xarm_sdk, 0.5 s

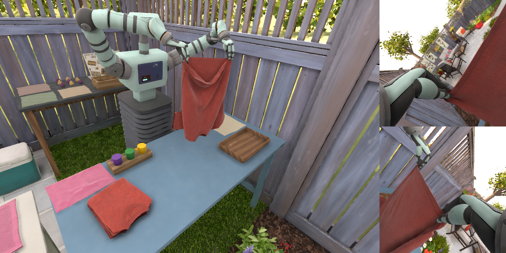R 470 -33 559, 29 17 -94, 82 46 33, 0, tips 13 41 104, 18 46 106, 3 37 105. L 541 228 558, 37 -5 -93, -86 37 -36, 0, tips 12 -36 105, 19 -44 106, 4 -40 106. Base. Camera 1176 -657 775, -61 59 -53, 67 74 4
right.set_servo_cartesian([470.4, -32.7, 558.6, 160.6, -0.4, 119.6])
right.set_gripper_position(0)
right.move_thumb(13.0, 40.6, 104.4)
right.move_index(18.2, 45.7, 106.3)
right.move_middle(3.2, 37.4, 104.6)
left.set_servo_cartesian([540.7, 227.6, 558.5, -158.9, 5.5, -111.0])
left.set_gripper_position(0)
left.move_thumb(12.5, -36.2, 105.4)
left.move_index(18.5, -44.1, 106.1)
left.move_middle(3.9, -40.3, 106.1)
base.move(0.0, 0.0, 0.0)

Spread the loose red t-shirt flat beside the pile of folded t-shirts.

right.set_servo_cartesian([431.5, 50.7, 555.7, 164.4, -0.5, 116.0])
right.move_thumb(17.1, 68.1, 90.0)
right.move_index(15.9, 24.7, 96.0)
right.move_middle(4.4, 30.2, 99.8)
left.set_servo_cartesian([548.4, 294.9, 555.4, -161.0, 9.5, -108.9])
left.move_thumb(16.7, -68.8, 89.2)
left.move_index(15.5, -22.6, 95.6)
left.move_middle(4.1, -30.2, 99.8)
base.move(0.0, -0.1, 0.0)
